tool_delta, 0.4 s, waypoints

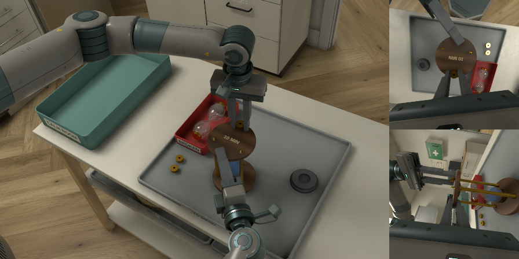R -28 832 620, -18 0 98, -1 100 0, 10. L 29 810 701, 0 100 0, -95 0 32, 23. Base. Camera 1015, -9 76 65, 99 11 0

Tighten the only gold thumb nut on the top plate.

R500500500500500500490 L500500500500500626493 B500500500
